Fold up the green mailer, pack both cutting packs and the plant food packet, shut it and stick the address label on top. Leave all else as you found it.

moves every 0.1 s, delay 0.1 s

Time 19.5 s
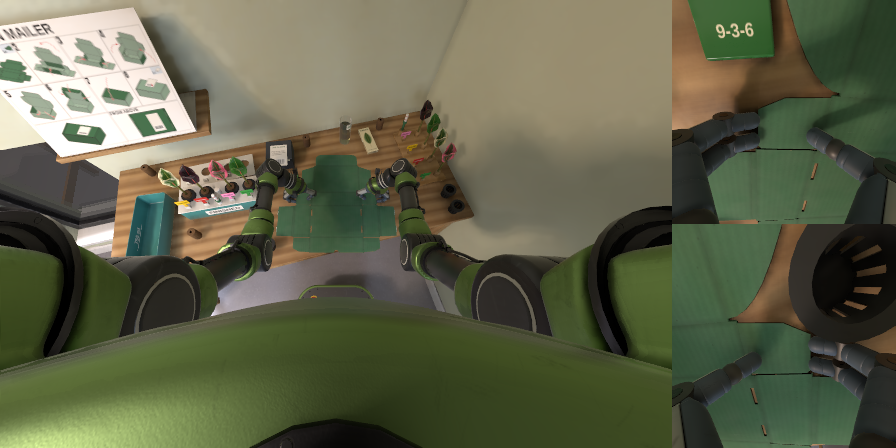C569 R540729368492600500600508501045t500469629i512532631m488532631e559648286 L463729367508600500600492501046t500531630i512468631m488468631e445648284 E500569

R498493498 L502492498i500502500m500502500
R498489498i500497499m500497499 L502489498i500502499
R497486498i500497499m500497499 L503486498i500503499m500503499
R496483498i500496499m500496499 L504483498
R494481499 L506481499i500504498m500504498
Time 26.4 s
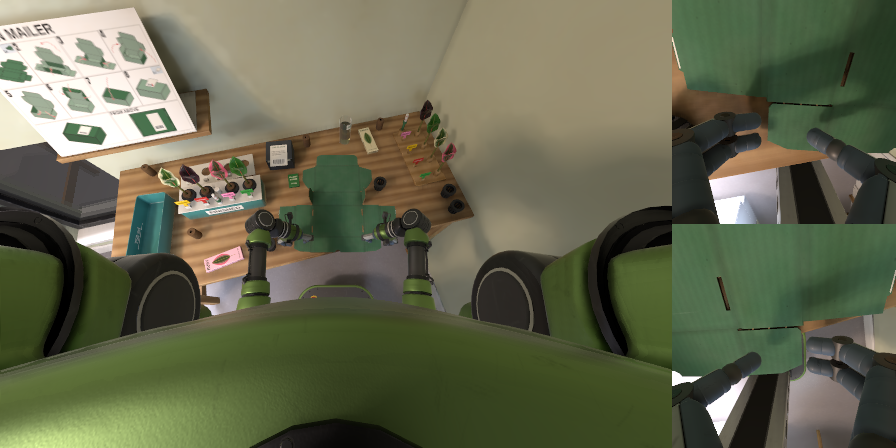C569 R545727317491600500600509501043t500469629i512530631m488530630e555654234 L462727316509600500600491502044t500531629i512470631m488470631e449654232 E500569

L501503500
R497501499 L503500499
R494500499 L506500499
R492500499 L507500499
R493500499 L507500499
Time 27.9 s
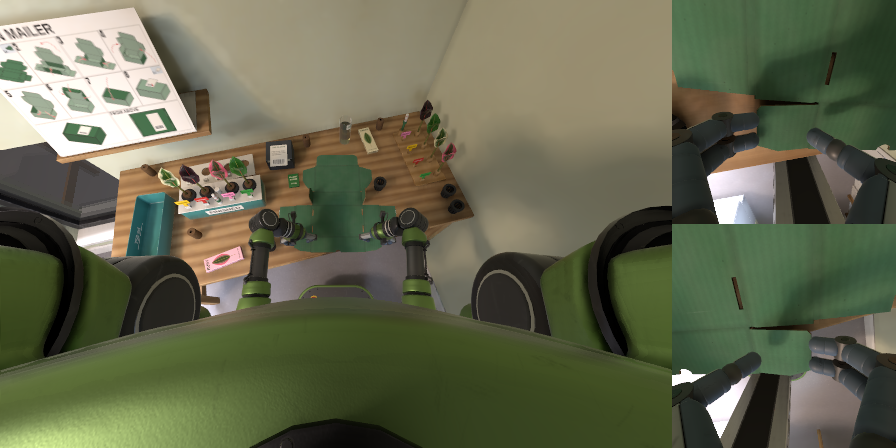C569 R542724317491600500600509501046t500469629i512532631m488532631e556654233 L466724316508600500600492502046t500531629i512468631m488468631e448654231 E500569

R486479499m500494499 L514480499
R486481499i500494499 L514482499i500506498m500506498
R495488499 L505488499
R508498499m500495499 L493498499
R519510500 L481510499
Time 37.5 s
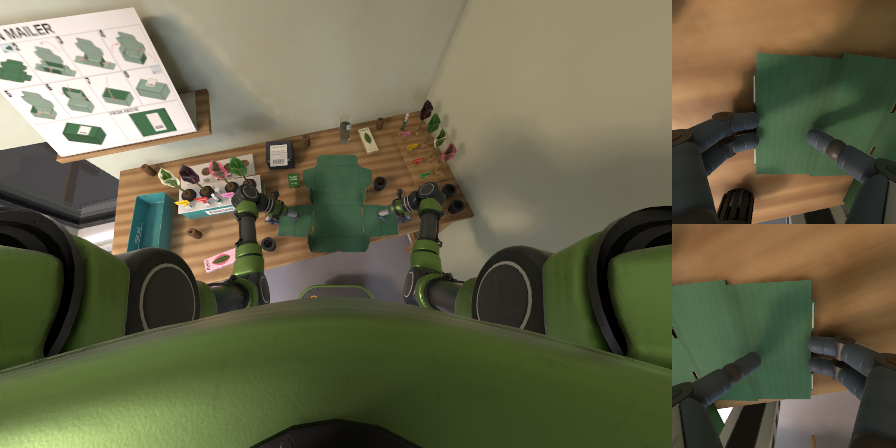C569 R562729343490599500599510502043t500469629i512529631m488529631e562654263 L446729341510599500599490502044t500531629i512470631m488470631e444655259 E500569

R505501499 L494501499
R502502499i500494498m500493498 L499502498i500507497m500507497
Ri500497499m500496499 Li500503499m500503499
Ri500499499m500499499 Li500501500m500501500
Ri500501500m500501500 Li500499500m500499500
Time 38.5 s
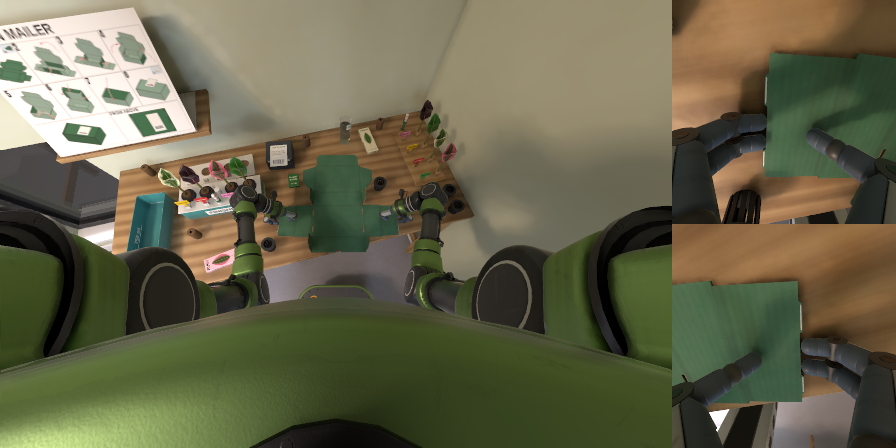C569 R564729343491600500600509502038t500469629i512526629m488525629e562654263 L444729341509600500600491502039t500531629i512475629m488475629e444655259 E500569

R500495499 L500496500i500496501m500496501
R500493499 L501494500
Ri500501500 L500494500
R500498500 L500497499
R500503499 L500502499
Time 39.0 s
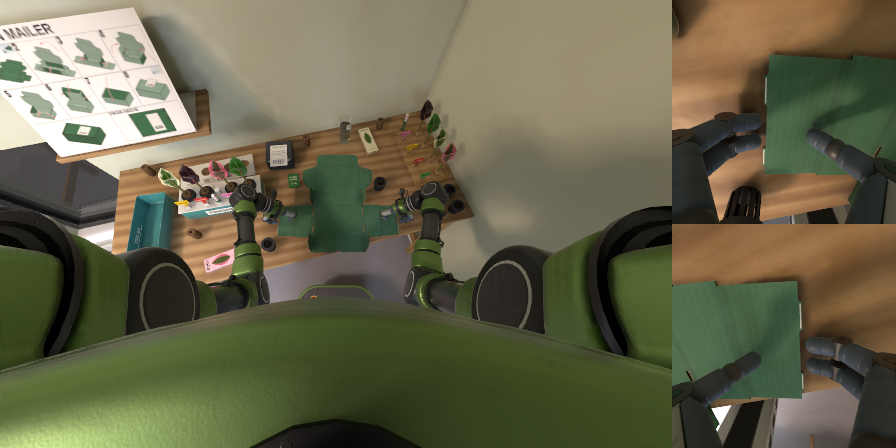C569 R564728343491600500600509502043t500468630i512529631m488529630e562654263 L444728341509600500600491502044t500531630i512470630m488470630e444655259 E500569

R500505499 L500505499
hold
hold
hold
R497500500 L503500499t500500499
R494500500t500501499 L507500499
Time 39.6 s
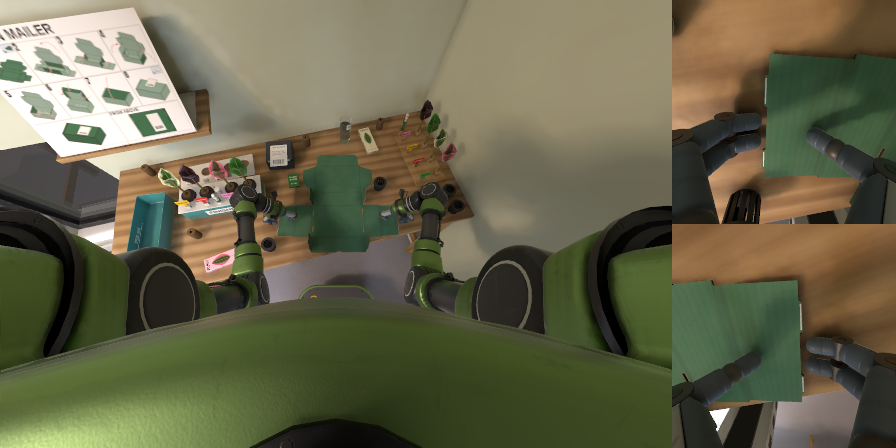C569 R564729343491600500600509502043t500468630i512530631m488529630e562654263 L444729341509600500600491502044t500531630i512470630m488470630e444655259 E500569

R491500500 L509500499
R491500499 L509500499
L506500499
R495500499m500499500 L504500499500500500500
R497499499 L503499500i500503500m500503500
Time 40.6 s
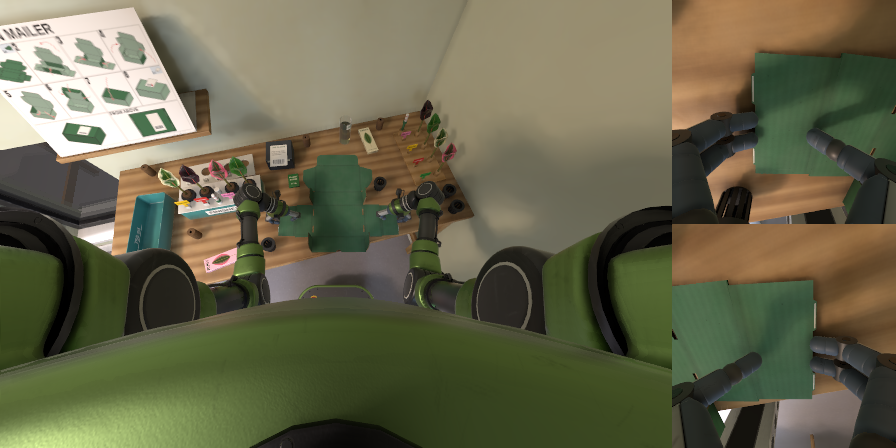C569 R561728343493600500600507502046t500470629i512533631m488533631e561654262 L447728341507600500600493502047t500531629i512467632m488467632e444655258 E500569

Ri500493498m500493498 L503493499i500507498
R497496499 Li500508498m500508498
Ri500492498m500492498 Li500508497m500509497
Ri500491498m500491498 Li500509497
Lm500509497
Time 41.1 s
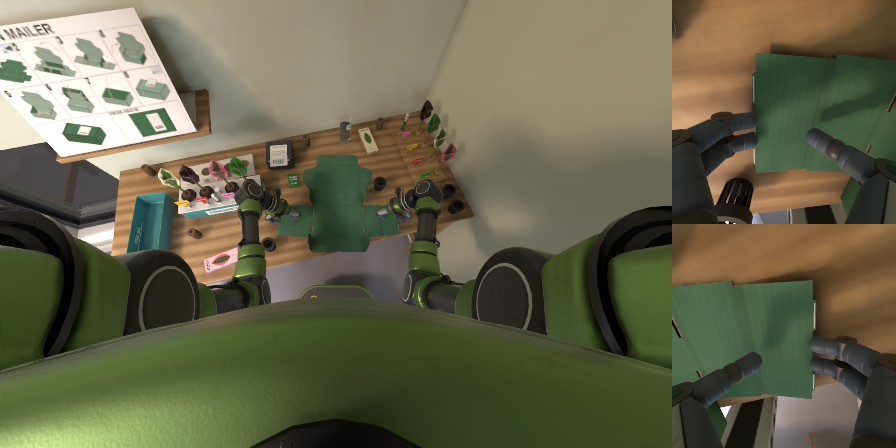C569 R560726343496600500600504502046t500470629i512533631m488533631e560655261 L447726341503600500600497502047t500531629i512467632m488467632e445655257 E500569

Ri500491497m500491497 Li500509497m500510497
R497499499500499499500i500491497m500491497 L504499499500500500500i500509497
R497497499i500490497m500490497 L505497499500500501500i500510497m500510497
R496495499500499497500 L506495499500500503500m500511497
R494492499500500496500i500490497m500490497 L507492499500500504500
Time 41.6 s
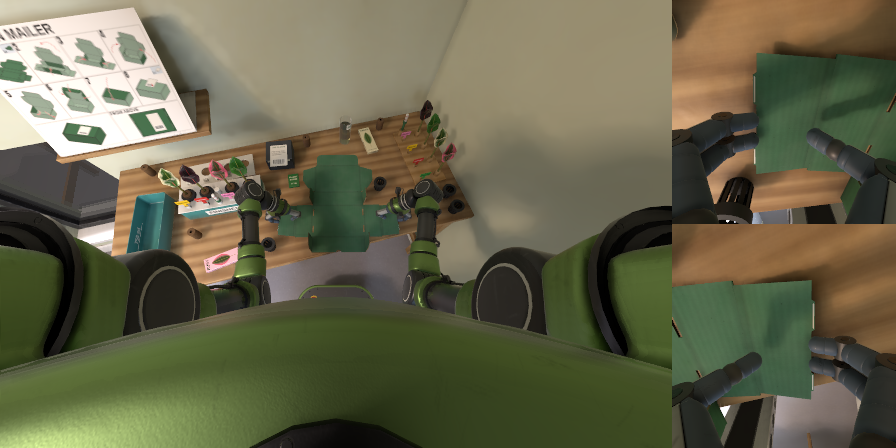C569 R561725343498600500600502502045t500470629i512532631m488532631e560655261 L447725341503600500600497503046t500531629i512468631m488468631e445655257 E500569

R493491499500500495500i500490497m500490497 L508491499500500505500i500511497
R491489499500500495500m500490497 L509489499500500505500m500512496
R490489498500500495500i500490497 L510489499500500505500
R488489498500500495500i500490497m500490497 L512489499500500505500i500511496m500512496
R488491498500499496500 L512491499500501504500
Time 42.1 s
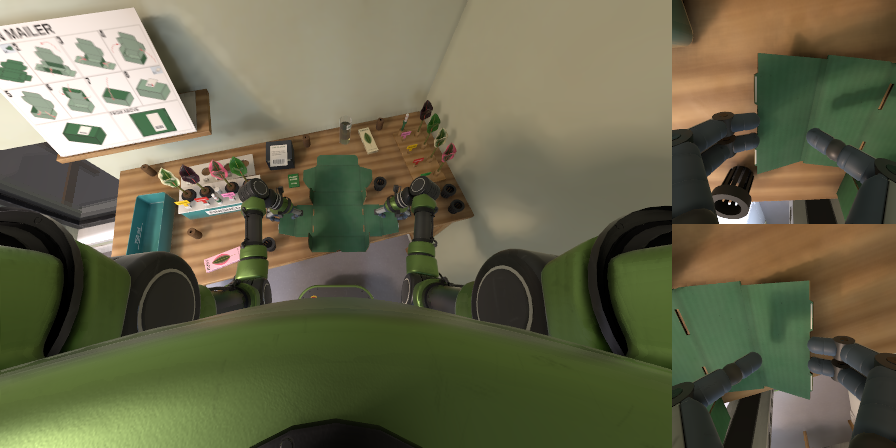C569 R559721344505600500600495502044t500470629i512531631m488531631e559655259 L449721341495600500600505503045t500531629i512469631m488469631e446655256 E500569

R489493498 L511493499i500511497
L509497499
R495500499499500500500m500491498 L506500499500500500500m500510498
R496502499m500492499 Li500508499m500509499
Ri500493499m500493499 Li500507500m500508500
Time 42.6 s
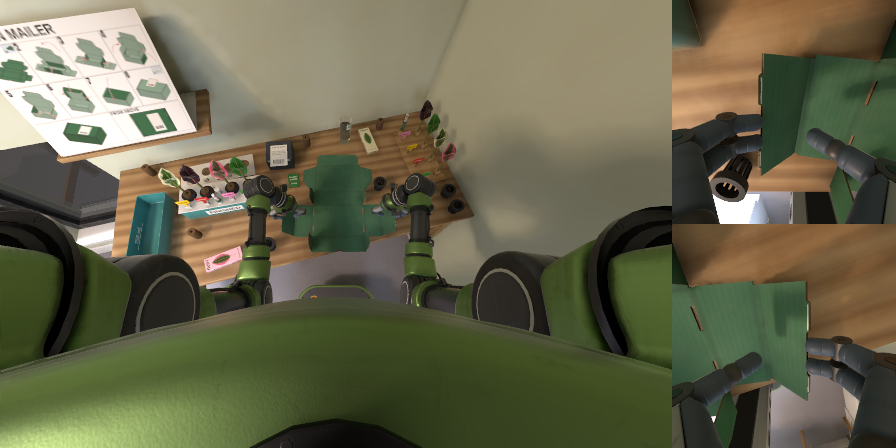C569 R557718344509600501600491502041t500470629i512528629m488528629e559655259 L452717342491600500600509502041t500531629i512473628m488472628e446655256 E500569

Rm500494500 Lm500506500
Ri500494500 Li500505501m500506501
Ri500495500m500495500 Li500504501m500505501
Ri500495500m500495500
Ri500495500m500495500 Li500504500m500505500
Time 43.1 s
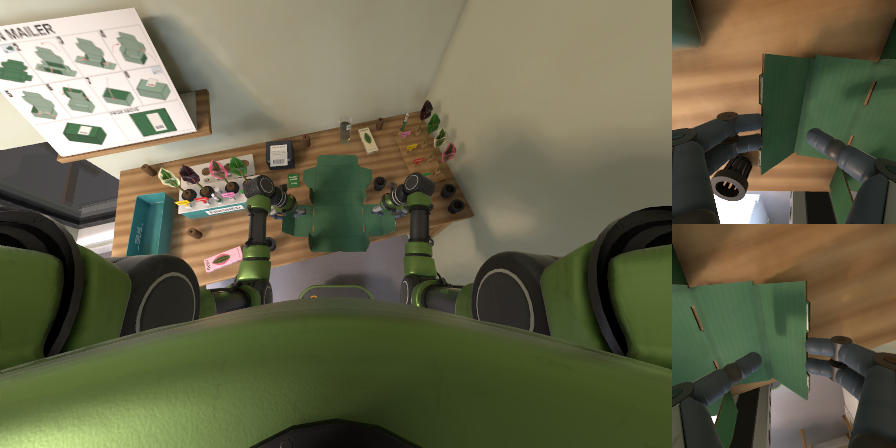C569 R557717344510600500600490502041t500470629i512528630m488528630e559655259 L452717342490600500599510503042t500531629i512472630m488472630e446655255 E500569

hold
Ri500495500m500495500
R499503499 L502504499
R502504499500499502500 L499505498500500497500i500504499m500506499
R508507499500499506500i500495499m500495499 L493508498500500493500m500505499
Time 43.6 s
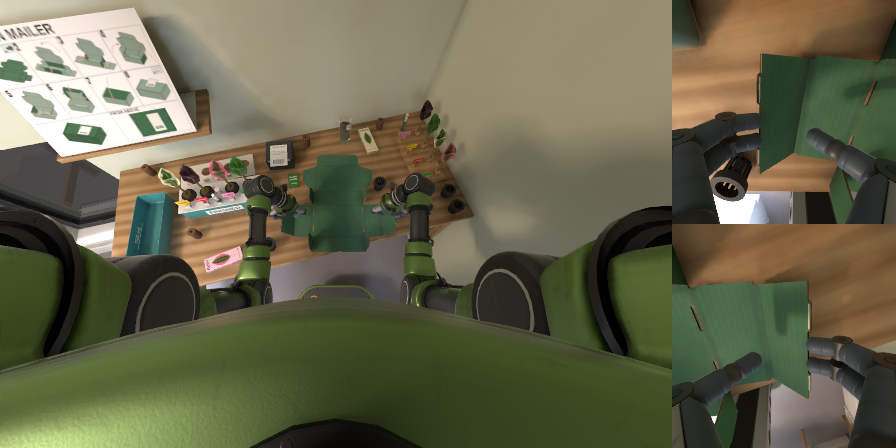C569 R557718344510600500600490502042t500470629i512530631m488529631e559655259 L452717341490600500599510503043t500531629i512471631m488471631e446655255 E500569

R516511499500499513500 L485512498500500487500
R521516500500500519500 L479517498500500481500
R522521500500500522500 L478522498500500478500
R517522499500500520500i500500499m500500499 L483522498501500480500i500501500m500501500
R508519499500500513500i500504500m500504500 L492519498501500487500i500497500m500497500
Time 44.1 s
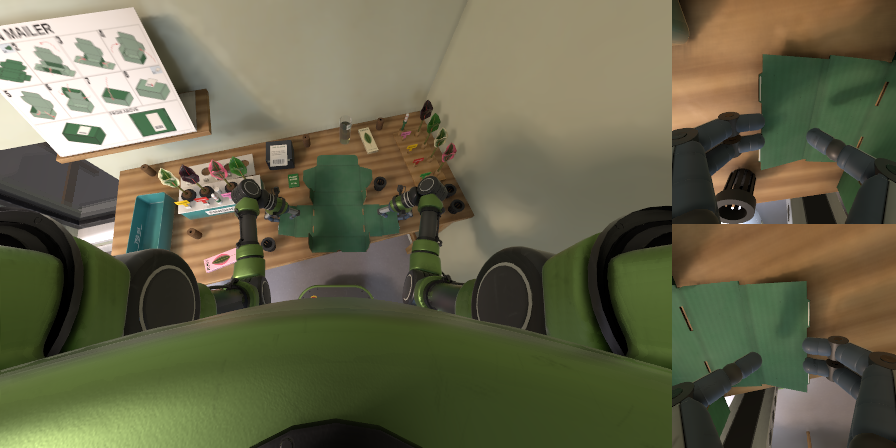C569 R562723343492600500600508503038t500470629i512525630m488525630e561654262 L446722341509600500600491502040t500531629i512474630m488474630e444655257 E500569

R498513499500500507500 L502513499500500493500i500496501m500496501
R490507499m500504501 L510507499
R486503499500500499500i500502501 L514503500500500501500m500497500
R483501498500500495500 L516501499500500506500i500499500
R485500499500500493500 L515500499500500507500m500499500
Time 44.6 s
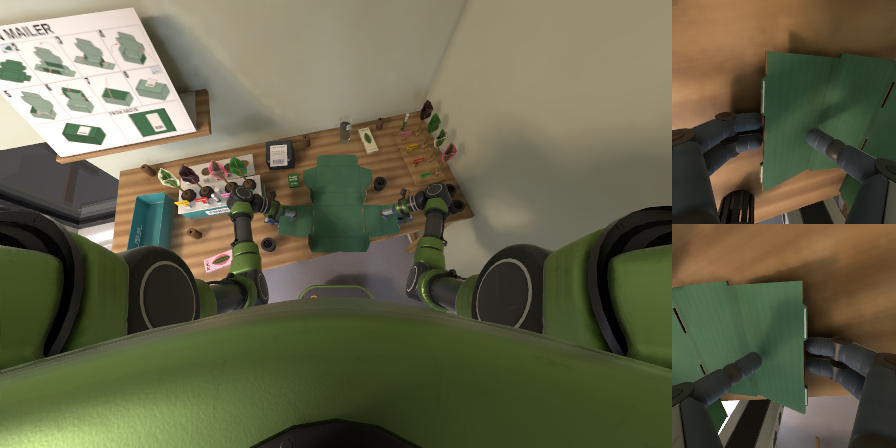C569 R562728343480598499598520503042t500470629i512529630m488529631e563654265 L447728340521598500598479502043t500531629i512471631m488471631e443655260 E500569

R490499499 L510499499500500506500
hold
hold
R500500499
hold
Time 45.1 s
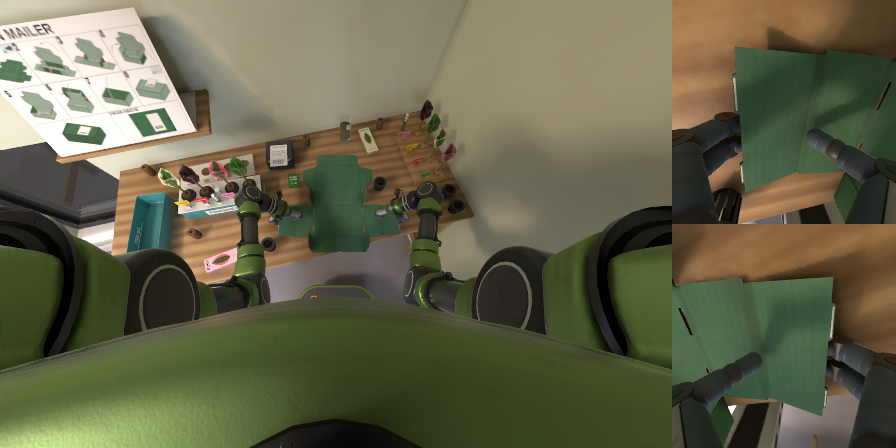C569 R558728343486599499599514503043t500470629i512530631m488530631e561654263 L451728340513599500599487502044t500531629i512470631m488470631e444655258 E500569

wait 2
R500500500500500498500t500504501i500495500m500495500 L501500500500500502500t500496501i500505500m500505500
R500501501500501496500 L502501502500500503500
R500500501500500495500t500505501i500495500m500495500 L502501502500500504500t500495500i500505500m500505500
R501500500501500496500t500505500i500495500m500495500 L501500501501500504500t500495500i500505500m500505500
R502498500501500496500t500505500i500495500m500495500 L499499499501500503500t500495500i500505500m500505500
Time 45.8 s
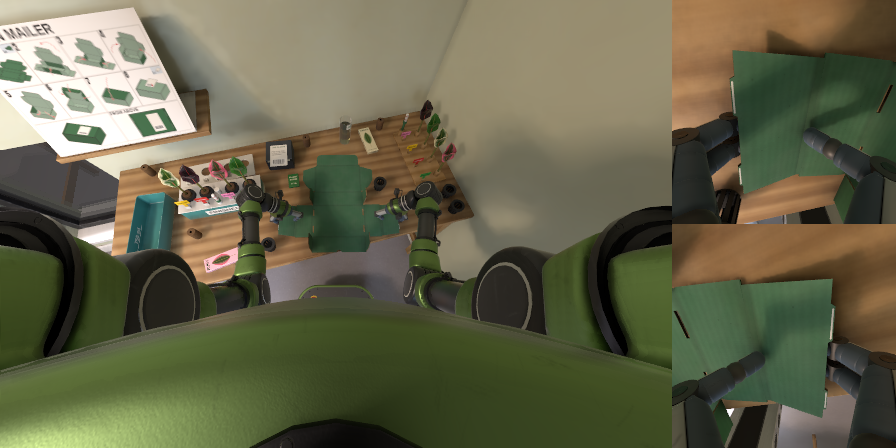C569 R558729344489599499599511502035t500473630i512526631m488526631e561654263 L451728341511599500599489502036t500527630i512474631m488474631e445655258 E500569

Rt500506500i500495500m500495500 L498498498500500503500t500495500i500505500m500505500
R502497499500500497500t500500499i500495500m500495500 L497498499500500503500t500495500i500505500m500505500
R502498499500500497500i500494500m500495500 L498497499500500503500t500495500i500505500m500505500
R502497499500500496500i500494500m500494500 L498497500500500503500t500495500i500505500m500505500
R502496500t500499500i500494499m500494499 L498496499500500503500t500495500i500506500m500506500
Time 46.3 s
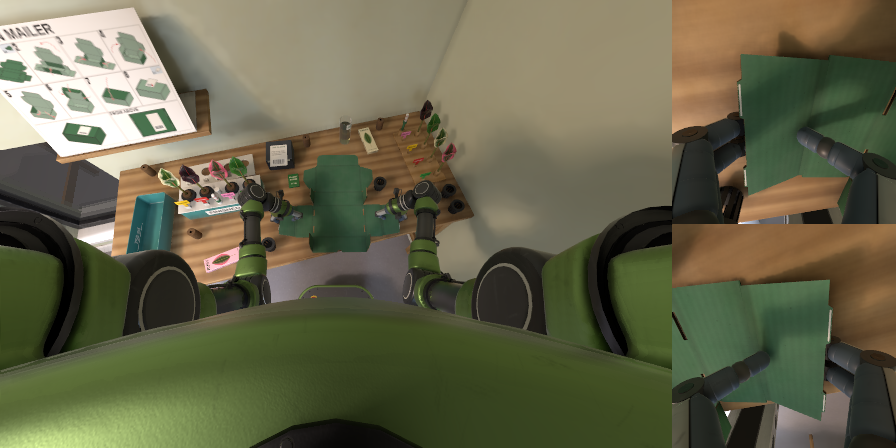C569 R559728344494600500600506503025t500477629i512519631m488520631e561654262 L450728341506600500600494502024t500521630i512480631m488480631e445655258 E500569

R501495500500500496500i500494499m500494499 L499496499500500504500t500494499i500506499m500506499
R500494499500500495500i500494499m500494499 L500495499500500506500t500499499i500501499m500501499
R498494499500500493500i500494500m500495500 L502494499500500507500t500493496i500504497m500504497
R496492499500500492500i500495500m500495500 L503493499500500508500t500488492i500508495m500508495
R494491499501500491500i500494500m500495500 L506492499500500509500t500485489i500512493m500512493
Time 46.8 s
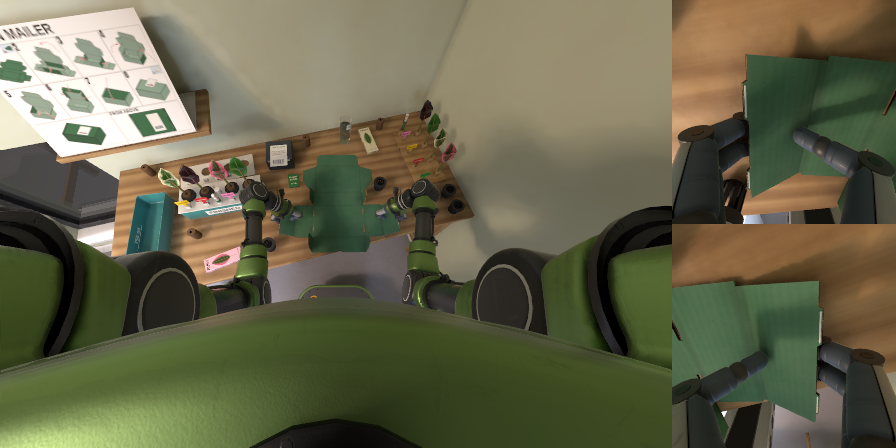C569 R559726344500600500600500502019t500475629i512512631m488513631e560655261 L450726341500600500600500502016t500518629i512484631m488484631e445655257 E500569

R491490499501500491500i500499499m500499499 L508491499500500509500t500489493
R489491499501500491500t500507497i500496497m500496497 L510491499500500509500t500492497i500510496m500510496
R487491499500500491500t500513493i500492494m500492494 L512491499500500509500t500494500
R487493499500500492500t500516491i500488493m500489493 L513493500500500508500i500508497
R488495499500500493500t500511494 L512495500500500507500t500493498i500509497m500508497
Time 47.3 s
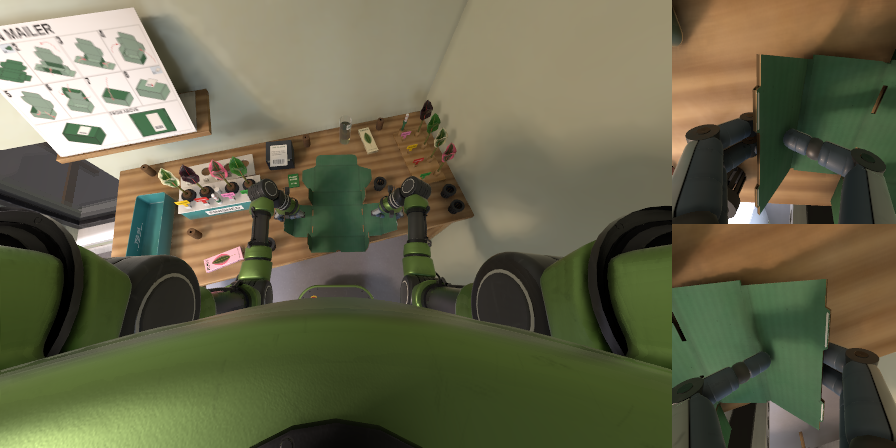C569 R556723344513599501599487502010t500480627i512508630m488508629e558655258 L453723341487599500599513502000t500508624i512491628m488491628e447655255 E500569

Rt500508497i500490495m500490496 L509498500t500492497m500509497
R495499499t500506499i500490496 Li500509496
Rm500491497 Lt500491496i500510496m500510496
Rt500507498i500490495 Lt500491495i500510495
Rt500508497i500490494m500490496 Lt500490494i500511495m500510495
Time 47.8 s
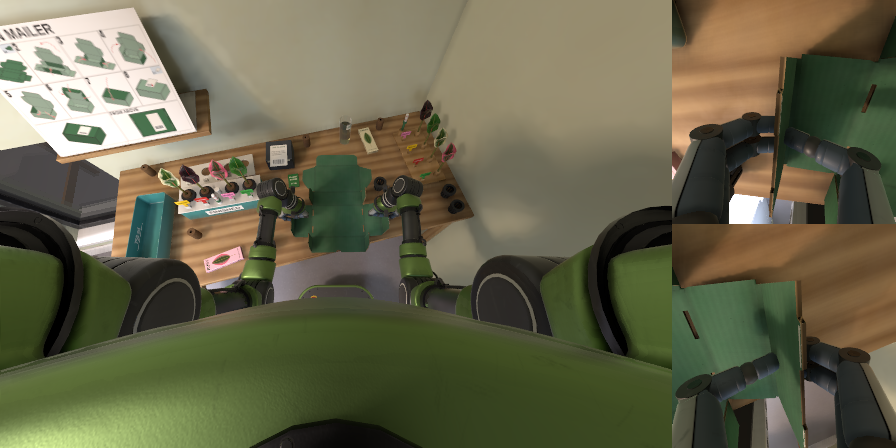C569 R553721344519598501598481502000t500488625i512502628m488503628e558655258 L456722341481598499598519502000t500507627i512493629m488493629e447655255 E500569

Ri500489494
Rm500490495
Lt500491495i500510495
R499502499500500505500t500504498i500495497m500496497 L500501499500500495500t500496498i500505498m500505498
R499504499499500513500t500500499i500501500m500501500 L500504499500500487500t500501500i500499500m500500501
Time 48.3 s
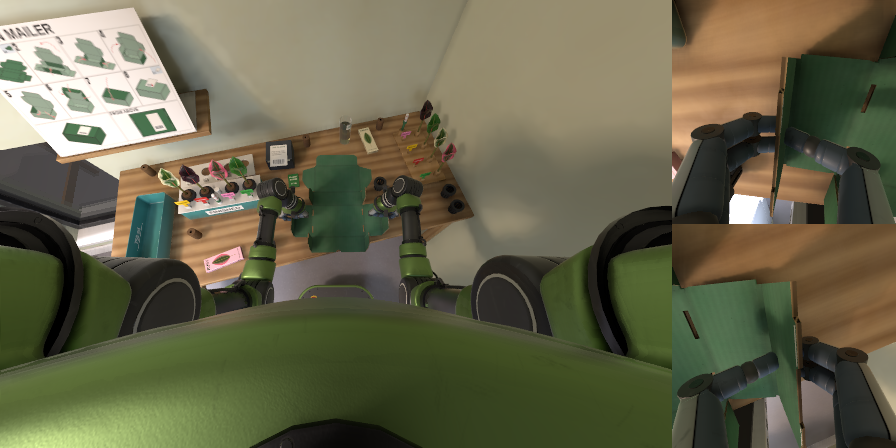C569 R553721344519598501598481502000t500488626i512502629m488502629e558655258 L456722341481598500598519502000t500507627i512493629m488493629e447655255 E500569

R500506499499500522500t500498500i500502500m500502500 L500506499500500478500t500502500i500498500m500498500
R501507499499500528500t500497500i500503499m500503500 L499508499500500472500t500503499i500497499m500497499
R500508499500500531500t500496500i500503499m500503499 L499507500501500469500t500504499i500497499m500496499
R499508499500500532500t500489502i500515500m500515500 L500508500501500468500t500510501i500490500m500490500
R498507499500500530500t500481507i500522499m500522499 L502507500501500470500t500518502i500484501m500484501
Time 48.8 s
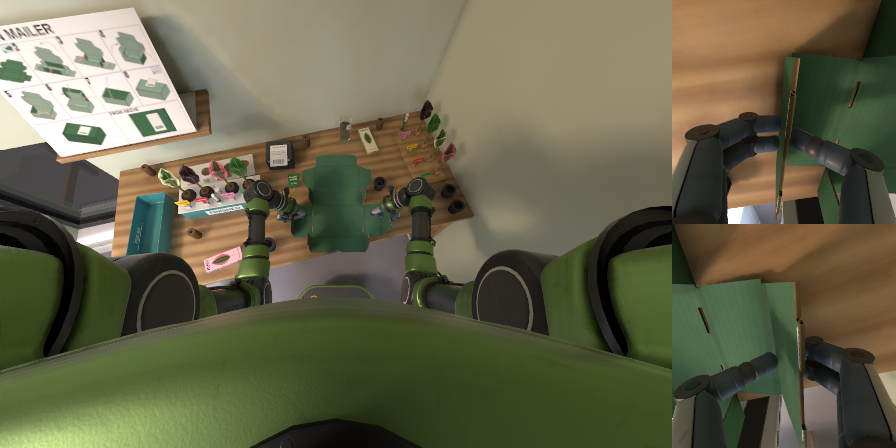C569 R553724344491600499600509502004t500485626i512507630m488507630e560655261 L456724341510600500600490502004t500510627i512489629m488489629e445655257 E500569

R497504500500500527500t500484505i500523498m500522499 L504505499501500473500t500518502i500477500m500478500
R495500500500500522500t500491501i500523498m500523499 L505500499501499478500i500479500m500479500
R494494499500500518500t500499498i500510500m500509500 L506494499501499482500i500491500m500491500
R492487499i500501501m500501501 L508488499i500501501m500500501
R491483498i500495502m500495502 L509483499i500505501m500505501
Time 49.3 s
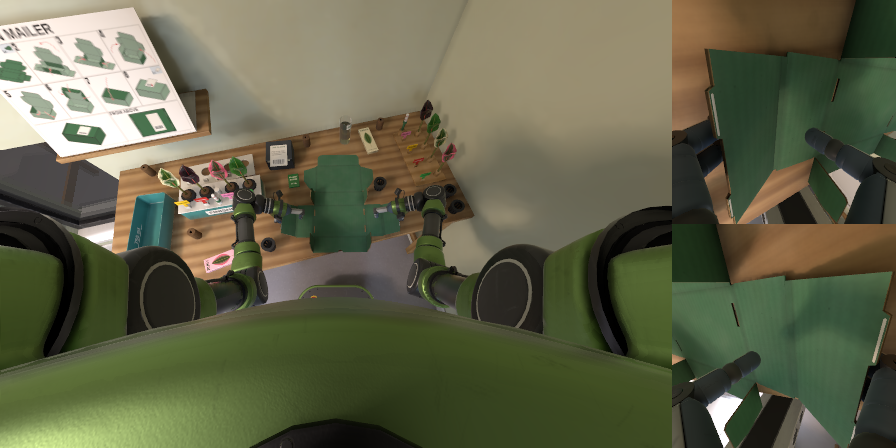C569 R550725343455589498589545502049t500468630i512535629m488535629e564653268 L459725341545589501589455502048t500530629i512465630m488465630e442654262 E500569

R489480499500500499500 L510480499500500501500m500505501
R488479498500500496500i500496501m500496501 L511479499500500504500i500504500
R486478499500500495500 L514478499500500505500
R484478499500500494500i500496500 L516478500500500506500i500504500
R480478499500500494500m500496499 L520478500500500507500m500503500
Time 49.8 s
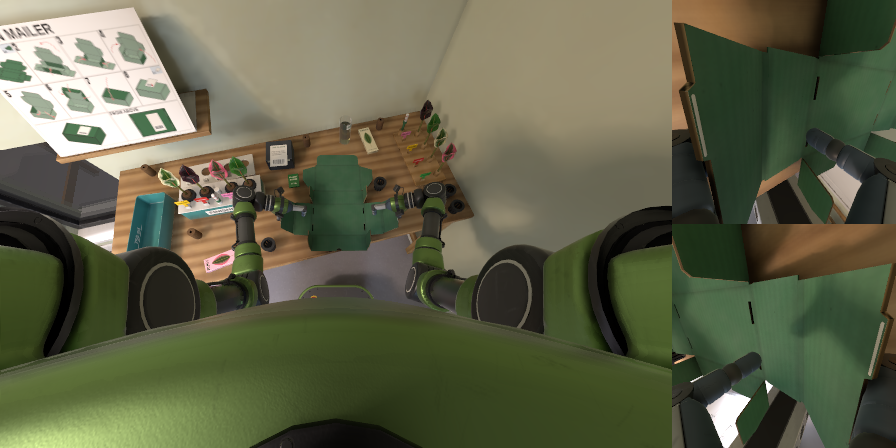C569 R546717343454589499589546502045t500469629i512532631m488531631e563654265 L463717341546589502589454502045t500530629i512468631m488468631e444655259 E500569

R476479499501500492500i500496499 L524479500500500508500i500505499m500504499
R473481498501500492500i500496499 L527481499500500508500
R470484498501500491500 L530484499500500508500
R469488498500500492500 L531487499500500508500i500502500
R468491499500500491500 L531490500500500509500
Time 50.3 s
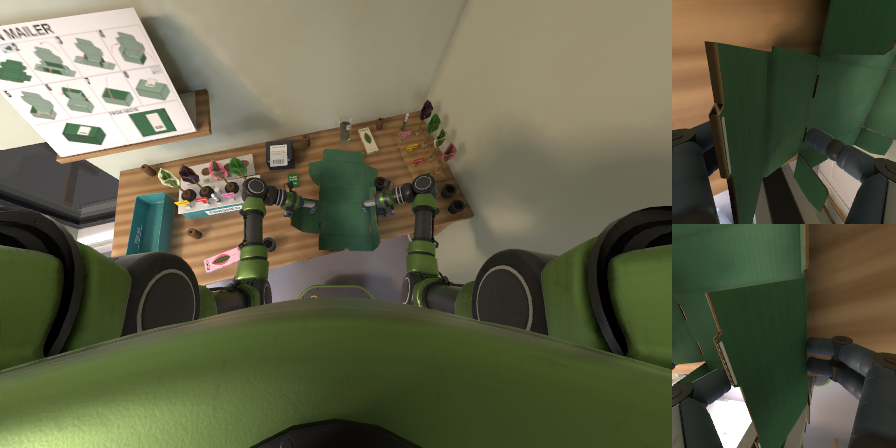C569 R537709343464593499593536503042t500469629i512529630m488529631e559655259 L472709342536593501593464503042t500530629i512471630m488471631e446655255 E500569

R469494499500500492500i500499500m500499500 L531494500500500508500
R470497499501500493500m500499500 L530498500500500507500i500501500
R474499499 L526500500m500501500
R480501499500500498500i500499500 L520501500500500502500
R505504499m500496498 L495504499500500501500
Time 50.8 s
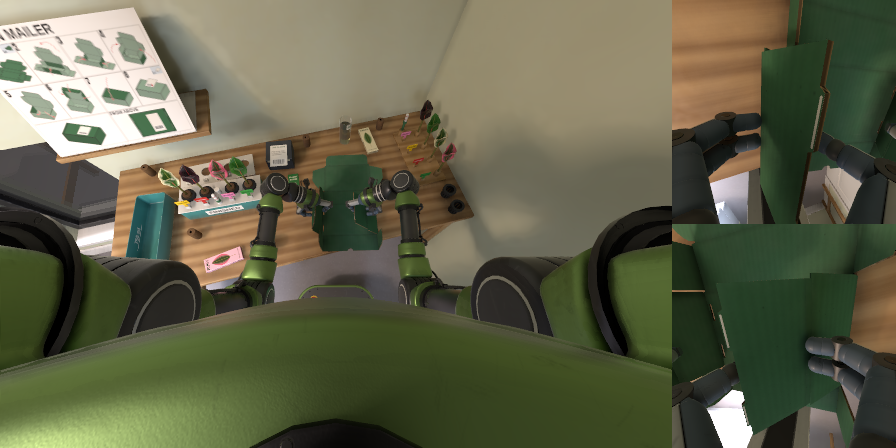C569 R525707343476597499597524503043t500469629i512529630m488531632e557655257 L485707342525597501597475503043t500530629i512471631m488471630e447655255 E500569

R535508500i500501500m500499499 L465508499m500499500
R556509500m500501500 L444509498i500501500
R560507500i500502500 L441507498i500499500
R549495499502500499500 L451495498502500501500
R537481499505500496500 L463480498505500504500
